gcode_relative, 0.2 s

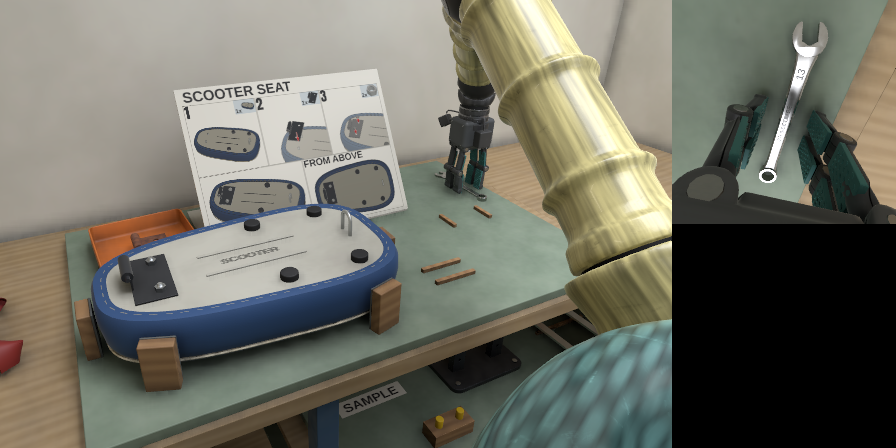R 612 -825 38, 1 1 -100, -40 -92 -1, 45. Camera 113 211 521, 57 -67 -47, -76 -65 0

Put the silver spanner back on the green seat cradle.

G91 G1 X-0.4 Y0.1 Z12.0
